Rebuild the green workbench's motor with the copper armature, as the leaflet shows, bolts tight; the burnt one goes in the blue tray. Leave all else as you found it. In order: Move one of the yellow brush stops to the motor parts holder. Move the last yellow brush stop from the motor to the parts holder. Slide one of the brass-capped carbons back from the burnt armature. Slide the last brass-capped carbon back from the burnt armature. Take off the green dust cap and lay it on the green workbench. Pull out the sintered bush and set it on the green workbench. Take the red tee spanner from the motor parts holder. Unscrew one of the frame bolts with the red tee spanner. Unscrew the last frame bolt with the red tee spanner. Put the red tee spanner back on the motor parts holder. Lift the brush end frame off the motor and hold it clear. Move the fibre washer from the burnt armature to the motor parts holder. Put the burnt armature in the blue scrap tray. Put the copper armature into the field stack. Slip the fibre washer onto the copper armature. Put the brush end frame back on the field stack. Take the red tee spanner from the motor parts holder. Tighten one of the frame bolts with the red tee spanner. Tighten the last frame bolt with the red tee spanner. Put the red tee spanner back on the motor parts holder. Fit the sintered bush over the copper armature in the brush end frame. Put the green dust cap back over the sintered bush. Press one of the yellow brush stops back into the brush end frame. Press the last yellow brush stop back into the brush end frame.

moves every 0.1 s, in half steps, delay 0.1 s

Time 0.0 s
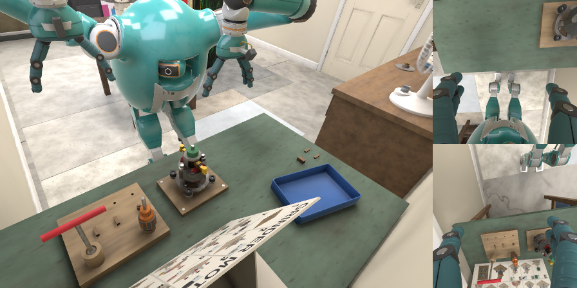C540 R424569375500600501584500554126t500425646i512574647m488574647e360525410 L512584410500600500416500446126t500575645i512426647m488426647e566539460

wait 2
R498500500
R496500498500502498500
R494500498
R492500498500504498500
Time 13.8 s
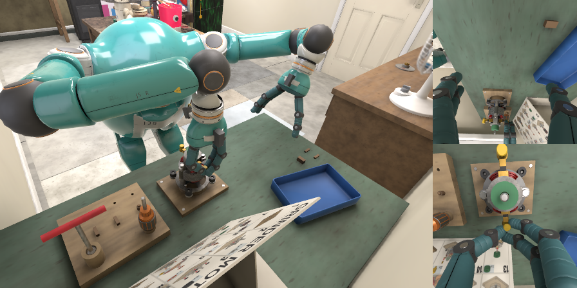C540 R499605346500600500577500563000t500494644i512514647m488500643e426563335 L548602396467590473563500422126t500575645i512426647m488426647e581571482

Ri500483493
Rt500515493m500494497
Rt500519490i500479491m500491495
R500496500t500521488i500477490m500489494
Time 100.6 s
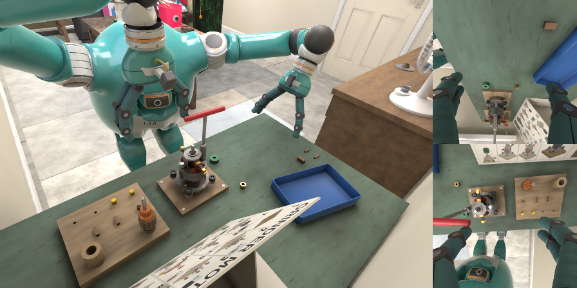C540 R476574345500600501422501437106t500438646i512561646m488561647e401532345 L548602396467591473563500422126t500575645i512426647m488426647e581572482

R606500481498476499500e605498514
R599500527498474499500e596498522
R576500562498474499500e572494524
R534498581498476499500
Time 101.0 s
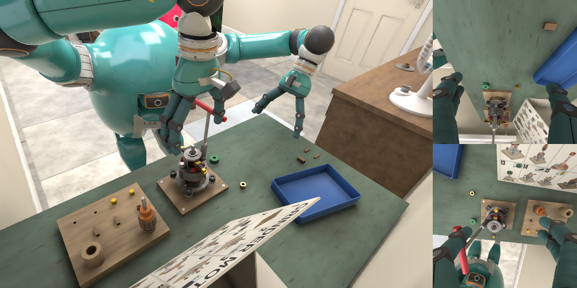C540 R496574344499600501436500423105t500439646i512561646m488561647e421533347 L549602396467591473563500422126t500575645i512426647m488426647e581572482

R493498582499476497500t500499499
R468500557501480498500
R470500528500486500500
R509502499500492500500
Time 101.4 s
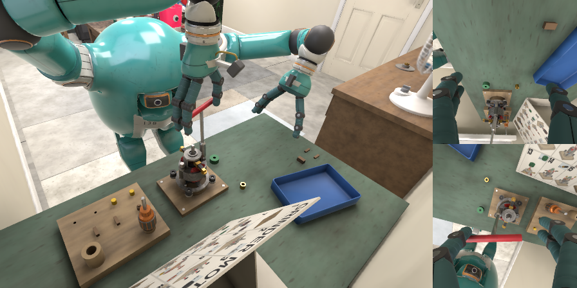C540 R494574358500600500449500414106t500438645i512561646m488561647e422531349 L548602396467590473563500422126t500575645i512426647m488426647e581572482

R542502481
R535504482
hold
hold
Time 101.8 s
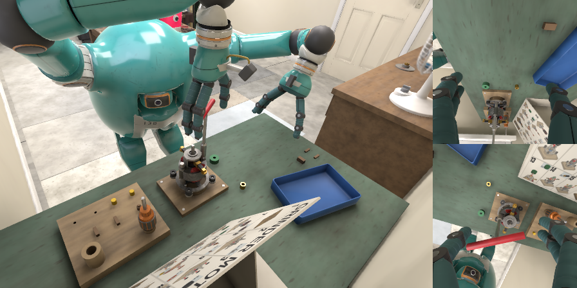C540 R500575355500600500451500413106t500438645i512561646m488561647e427532349 L549602396467590473563500422126t500575645i512426647m488426647e581572482

hold
hold
hold
hold
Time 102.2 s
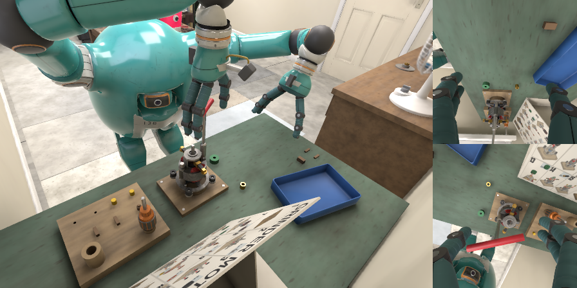C540 R500575355500600500451500413106t500438645i512561646m488561647e427532349 L549602396467590473563500422126t500575645i512426647m488426647e581572482

hold
R501500503
R505500516499494502500
R506498532501488504500
R501498534501488504500e507492511
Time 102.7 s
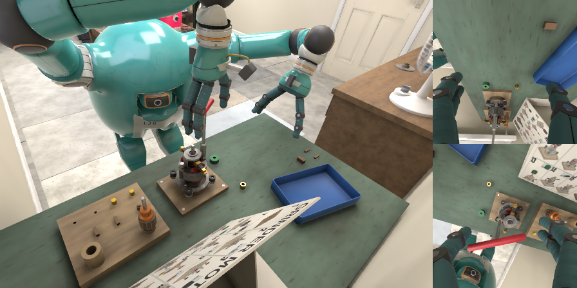C540 R500575357499600500453500412106t500438645i512561646m488561647e427532350 L549602396467590473563500422126t500575645i512426647m488426647e581572482

R490500530499490502500e496488507
R478500520
R476498509500498500500
R484500503
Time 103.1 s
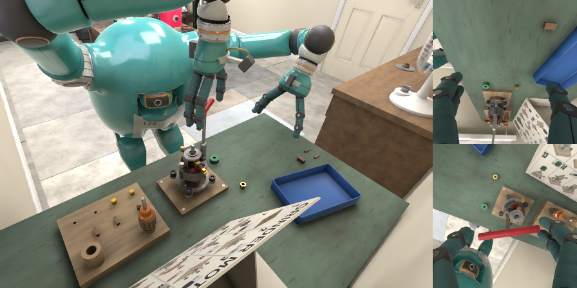C540 R498574363498600499459498409106t500438645i512561646m488561647e427530351 L549602396467590473563500422126t500575645i512426647m488426647e581572482

hold
R500500500
hold
Rt500505500i500495500m500496500
Rt500513500i500487500m500488500
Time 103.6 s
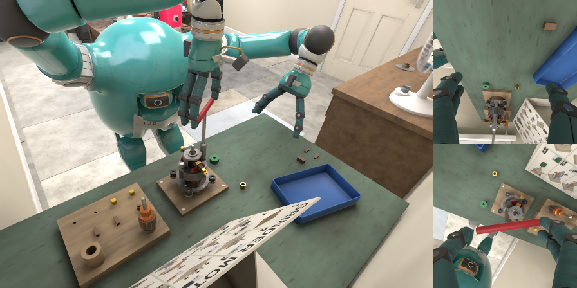C540 R496574363498600499459499409106t500438645i512561646m488561647e425530350 L549602396467590473563500422126t500575645i512426647m488426647e581572482

Ri500487500m500488500
Ri500487500m500488500
Rt500499501i500495501m500498500
Rt500511502i500487501m500492501
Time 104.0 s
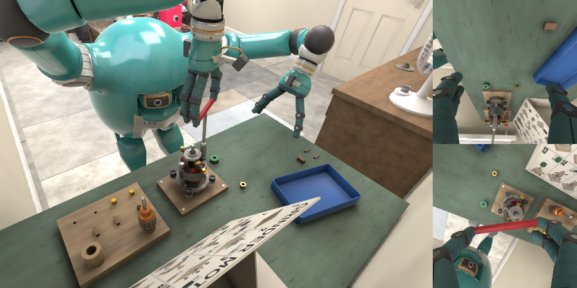C540 R496574363497600500459499409089t500446645i512554646m488549647e425530350 L549602396467590473563500422126t500575645i512426647m488426647e581572482

Rt500523500i500479500m500485500
Rt500529499i500477499m500482499
Rt500528498i500470498m500481497
Rt500531496i500466497m500486497
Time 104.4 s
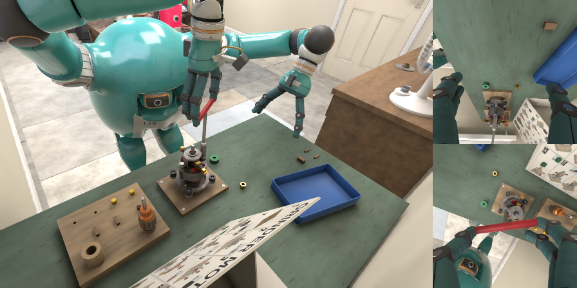C540 R496574364498600500459499409080t500448646i512554646m488536647e425530350 L549602396467590473563500422126t500575645i512426647m488426647e581572482

Rt500531495i500464496
hold
Rt500529496
Rt500525498i500466498m500502501
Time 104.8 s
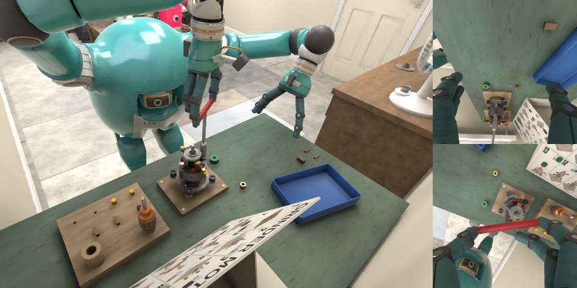C540 R496574364498600500459499409072t500451645i512557646m488523644e425530350 L549602396467590473563500422126t500575645i512426647m488426647e581572482

R499496497500500500500t500522498i500468498m500503501
R499492497502492501500t500521498i500469498m500504501
R497494497500456500500t500520499m500504501
R497498497498420499500i500470499
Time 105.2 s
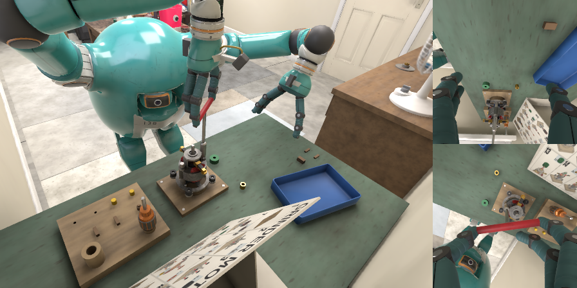C540 R496573363498600502466501406073t500451645i512557646m488525645e425530350 L549602396467590473563500422126t500575645i512426647m488426647e581572482

R497498497498402499500i500466498e505516491
R497498495498398499500t500522498i500465498m500499500
R499498496498398499500t500524497i500464497m500498499
R501498496498400499500e507516492
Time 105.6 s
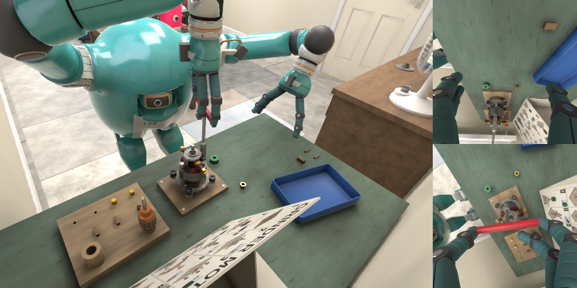C540 R495573362498600500538501407074t500450645i512556646m488527645e426534347 L549602396467590473563500422126t500575645i512426647m488426647e581572482

R502498494498400499500
R501498496498398499500
R503498497498398499500t500523498i500465497e504512495
R504500495498398499500i500467498e497496501
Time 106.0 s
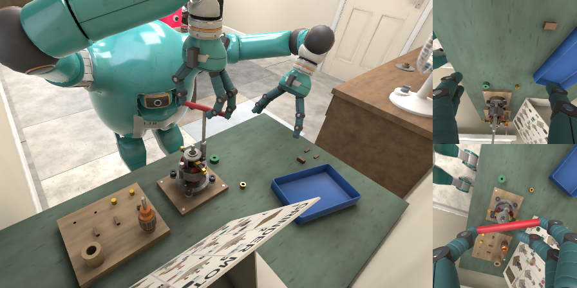C540 R496573361498600499592501460073t500450645i512557646m488526645e427539345 L549602396467590473563500422126t500575645i512426647m488426647e581572482

R505498497498398499500
R504498499499398497500e498500499
R505500497501398498500t500522498i500466497m500501500e496496501
R504498499501398498500
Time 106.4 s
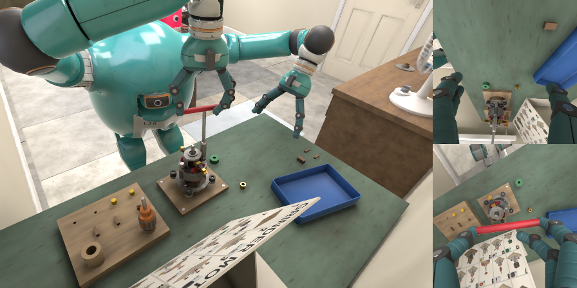C540 R496573361500600498594501535073t500450645i512557646m488526645e428539345 L549602396467590473563500422126t500575645i512426647m488426647e581572482

R506500502501398498500e501502498
R506500502498398499500
R505498504499398497500e503504499
R505500504501398498500e497496501
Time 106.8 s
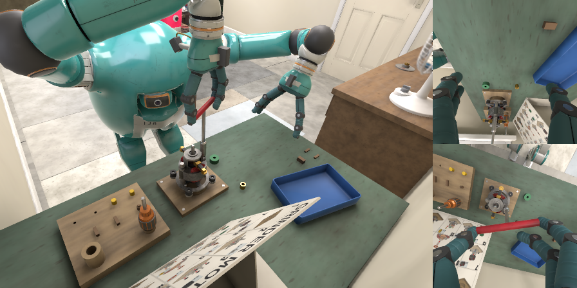C540 R498573361501600498542501591074t500450645i512556646m488526645e428540345 L549602396467590473563500422126t500575645i512426647m488426647e581572482

R503498505502398501500
R502498507500400500500e503502499
R503502505500398500500e500500500
R500500506502406501500
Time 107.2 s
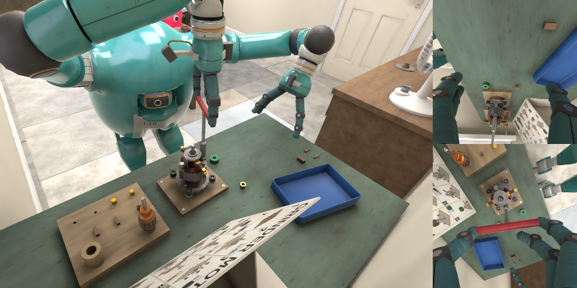C540 R498573362503600500467501594074t500450645i512556646m488526645e428540345 L549602396467590473563500422126t500575645i512426647m488426647e581572482

R499500504502450501500
R499498502502494501500
R497498501
hold
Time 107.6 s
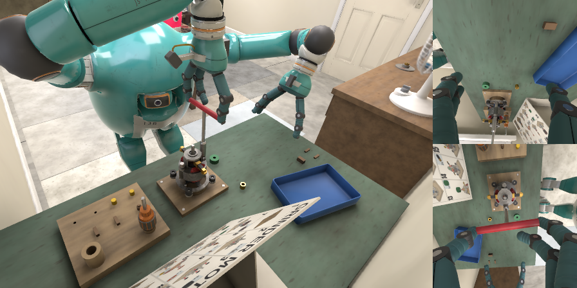C540 R498573362502600501440501580074t500450645i512556646m488526645e429541344 L549602396467590473563500422126t500575645i512426647m488426647e581572482

R500496500
R500494500
R499490502
R499486502
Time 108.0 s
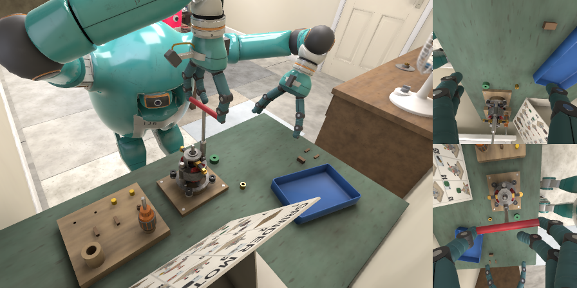C540 R498572362502600501441500581074t500450645i512556646m488526645e429541345 L549602396467590473563500422126t500575645i512426647m488426647e581572482

R499472502e502482511
R499456497500506500500e502472518
R489440488500528500500
R480432478501552503500
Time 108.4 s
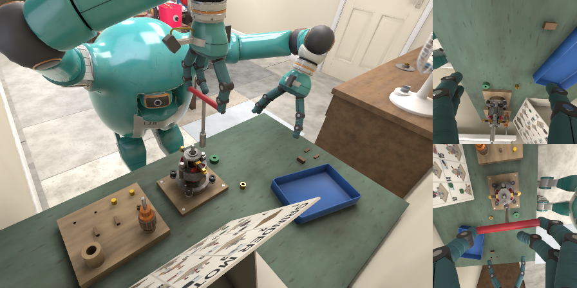C540 R498565362502600501445500583074t500450645i512556646m488526645e429537347 L549602396467590473563500422126t500575645i512426647m488426647e581572482

R470448469503574503500
R466476463502588501500e464480500
R462496457502598501500e453486495
R460504457503606503500e452492492
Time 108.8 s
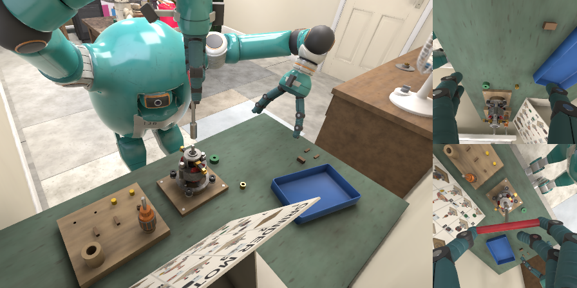C540 R491556355502600501500499600074t500450645i512556646m488526645e425532349 L549602396467590473563500422126t500575645i512426647m488426647e581572482

R458508454503610503500e455494491
R458510454501610503500e454494493
R458510454501610503500e455496495
R460508455503610503500e462504494
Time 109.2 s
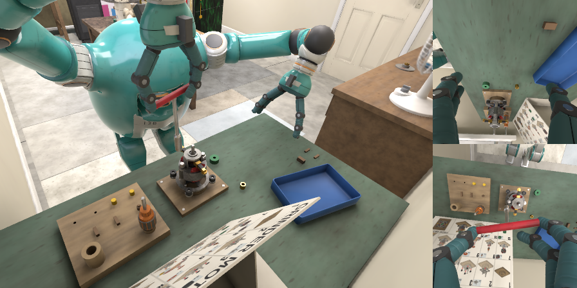C540 R482558345501600501574498567074t500450645i512556646m488526645e414530347 L549602396467590473563500422126t500575645i512426647m488426647e581572482

R460508455503610503500e464504494
R458510454501610503500e461502497
R458508456501610503500e462498500
R461510459501602503500e468500500
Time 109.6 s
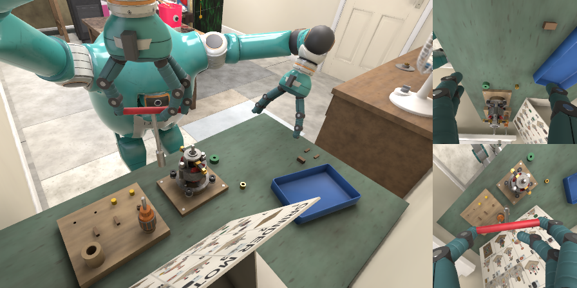C540 R473560335501600502599500489074t500450645i512556646m488526645e406530346 L549602396467590473563500422126t500575645i512426647m488426647e581572482

R477504475499562502500e483498501
R492502491499522502500
hold
hold
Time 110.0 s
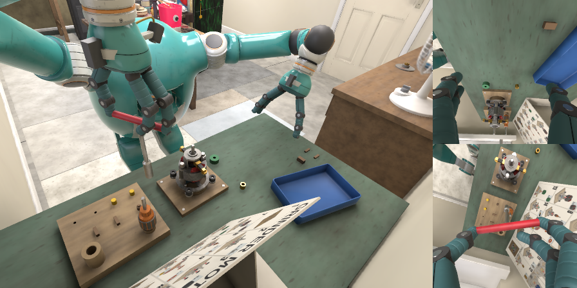C540 R469561330500600502588501452074t500450645i512556646m488526645e401530346 L549602396467590473563500422126t500575645i512426647m488426647e581572482

R483504482500544500500
R465508461502592501500
R457516454501610503500e468500502
R458524454501610503500e467500504
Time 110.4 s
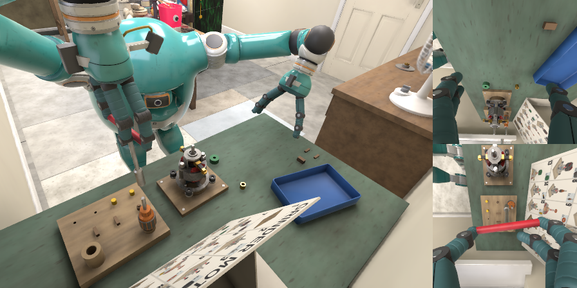C540 R464563325500600502559502419074t500450645i512556646m488526645e398531346 L549602396467590473563500422126t500575645i512426647m488426647e581572482

R460530457501610503500e468506500
R458538454501610503500e469510498
R458542454499610504500e470514496
R460540457499608504500e474524489
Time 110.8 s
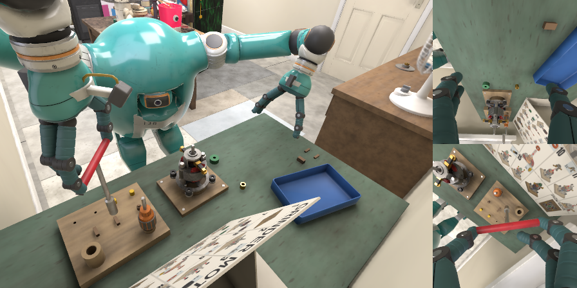C540 R455570315500600503479502402074t500450645i512556646m488526645e391532346 L549602396467590473563500422126t500575645i512426647m488426647e581572482

R463536460499598502500e478522490
R468534464499584502500e480514495
R480532478499558502500
R489530490499532502500
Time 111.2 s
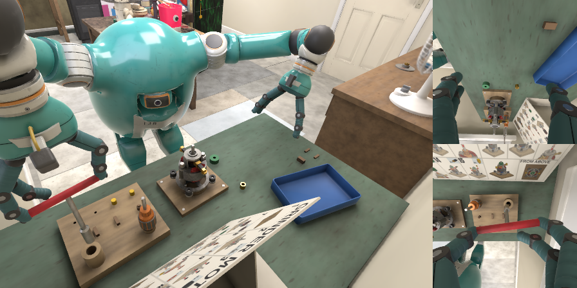C540 R447578306499600502421501438074t500450645i512556646m488526645e386536344 L549602396467590473563500422126t500575645i512426647m488426647e581572482

R495520496500512500500
hold
hold
R502498501
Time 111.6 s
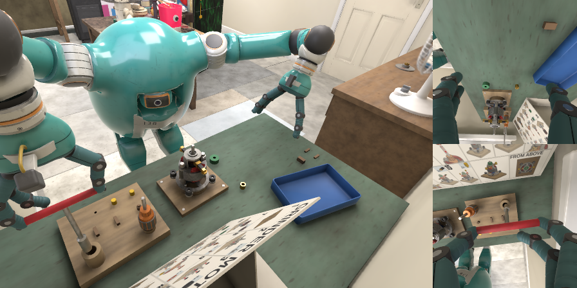C540 R446582306499600502416501446074t500450645i512556646m488526645e385538344 L549602396467590473563500422126t500575645i512426647m488426647e581572482

hold
hold
R503500499
R505504497
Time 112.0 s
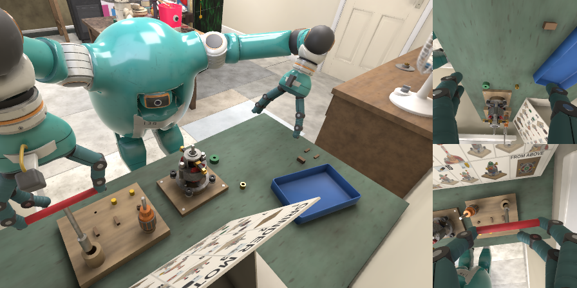C540 R447582306499600502416501445074t500450645i512556646m488526645e385538344 L549602396467590473563500422126t500575645i512426647m488426647e581572482

R507506498
R504508499
R500508500
R498508499
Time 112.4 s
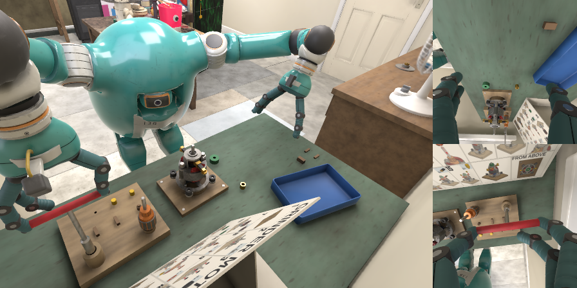C540 R448584305499600502416501445074t500450645i512556646m488526645e386538343 L549602396467590473563500422126t500575645i512426647m488426647e581572482

R500506500
R500504500
hold
hold
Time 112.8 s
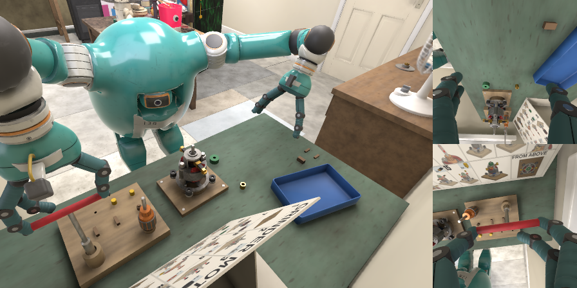C540 R448585305499600502416501445074t500450645i512556646m488526645e385539343 L549602396467590473563500422126t500575645i512426647m488426647e581572482

R500520500
R500540500
R500542500
R500530500
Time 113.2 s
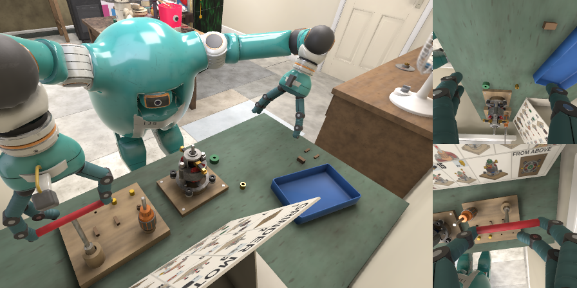C540 R447591305499600503416501445074t500450645i512556646m488526645e384540342 L549602396467590473563500422126t500575645i512426647m488426647e581572482

R500514500
R500504500
hold
hold
hold
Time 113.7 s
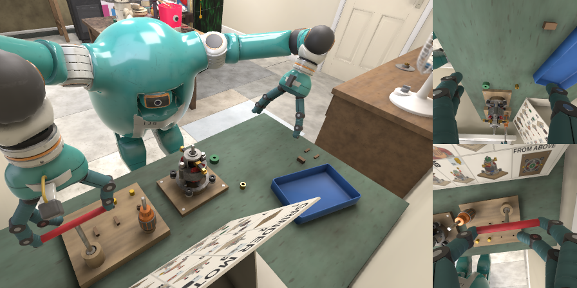C540 R447594305499600502416501445074t500450645i512556646m488526645e384542342 L549602396467590473563500422126t500575645i512426647m488426647e581572482

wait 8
Rt500517499i500474499 L480494489507488498500t500496500i500504500m500504500
R500496500t500506500i500491501 L458484475516476495500t500488500i500512500m500512500
R500484500t500499500i500501500m500501500 L434476459523464493500t500488500m500512500
R500470500t500498500i500502500m500502500 L416472448528454493500t500490500i500511500m500511500
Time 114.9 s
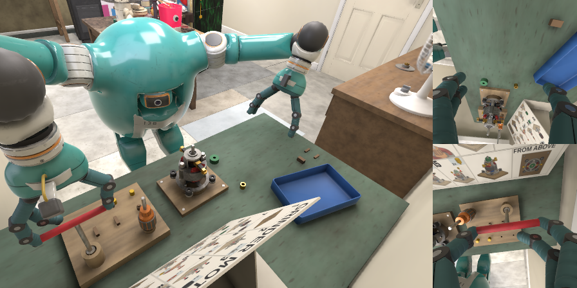C540 R447593305499600502416500445075t500450645i512557646m488526645e384542342 L543600392472593477572504431116t500568646i512434647m488434647e581572475

R500462500t500497500i500503500m500504500e508484507 L407468443529446489500t500493500i500511500m500511500
R500462500t500496500i500503500m500505500e508484507 L406466441528444486500t500494500i500511500m500511500e447452356
R500476500t500490500i500510500m500522501e505490504 L403468442524444485500t500494500i500511500m500511500e433428374
Rt500492500i500508500m500528502 L405472443522446484500t500494500i500511500m500511500e420412395
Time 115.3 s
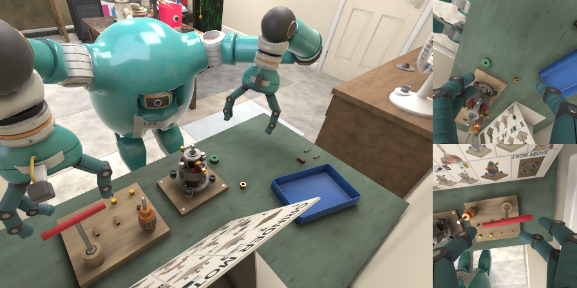C540 R448585305499600502416501445083t500446645i512561646m488531645e385539343 L523593380488599490594508466094t500558646i512447647m488447647e575566444

Rt500495500i500503500m500525501 L407480439517456487500t500493500i500511500m500511500e410426404
Ri500497500m500514500 L408488435510468491500t500492500i500511500m500511500e407440418
Ri500494501 L414498435504480493500t500491500i500511500m500512500e412460430
R500500500501500498500i500493500 L424504438t500491500i500505500m500505500
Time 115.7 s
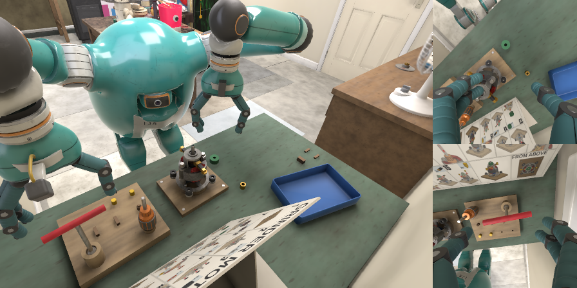C540 R448585305499600502416500445104t500440645i512565646m488557646e385539343 L503590367500600500600500496073t500550646i512460647m488460647e555550422

Rm500501500 L441510450500498500500t500491500i500505500m500505500
R500500500i500497500 L459508465t500492500i500504500m500503500
L480504483t500499500i500501500m500501500
Lt500493499i500507499m500508499
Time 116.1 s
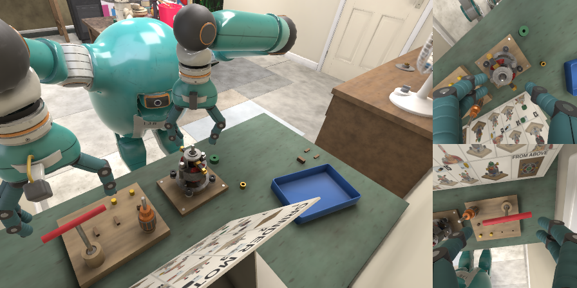C540 R448585305500600503416501445102t500439645i512559646m488558646e385539343 L491591357501600501600499498057t500540646i512466647m488465647e541548411

L500500500t500497500i500501500m500501500
Lt500495500
Lt500493499i500504499m500503499
Rt500498501i500502501m500503501 Lt500484496i500512497m500511497
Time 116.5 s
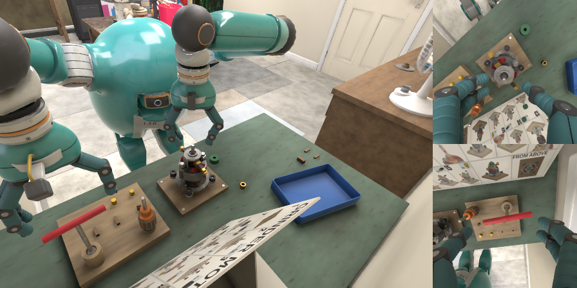C540 R448585305500600503416501445102t500439645i512559646m488558646e385539343 L491591357500600500600500498051t500536646i512468647m488468647e540548411

Rt500493501i500507501m500508501 Lt500476492i500518495m500518495
Rt500490501i500512501m500512501 Lt500478493i500515496m500515496
Rt500491501i500512500m500512500 Lt500487496i500509498m500509498
Rt500492499m500508499 Lt500496500i500503500m500503500
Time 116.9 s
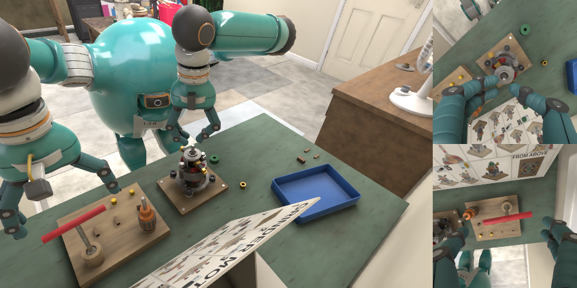C540 R448585305500600503416501445120t500431646i512569647m488569647e385539343 L491591357500600500600500498011t500512639i512484642m488484642e540548411

Lt500501501
Lt500501501
hold
hold
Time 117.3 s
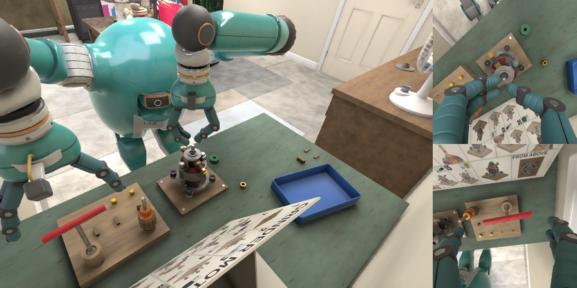C540 R448585305500600503416501445126t500426645i512574647m488574647e385539343 L491591357500600500600500498008t500511639i512486643m488485643e540548411

Lt500520506i500484504m500485504
Lt500523506i500481504m500482504
hold
hold
Li500497500
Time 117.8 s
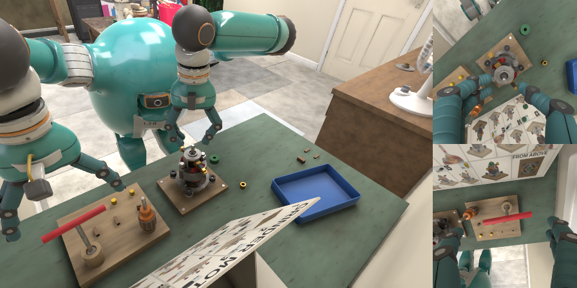C540 R448585305500600503416501445126t500425645i512574647m488574646e385539343 L491591357500600500600500498043t500531645i512470647m488470647e540548411

hold
Lm500499500
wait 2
Rt500507500i500494499m500494500 L500518500
Rt500513500i500488499m500488500 L499536502499502502500
Rt500512500i500489499m500488500 L501540503499504502500
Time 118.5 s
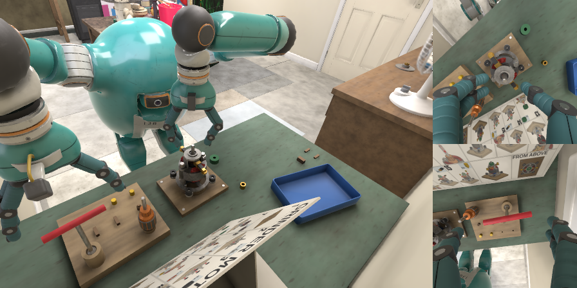C540 R448585305500600503416501445126t500426645i512573647m488573647e385539343 L491593357500600500600500498049t500534646i512467647m488467647e541549411

Rt500510500i500489500m500489500 L502536501
Rt500507500i500488500m500489500 L500532500
Rt500506500i500487500m500489500 L498526499
Rt500505500i500488500m500489500 L498514499
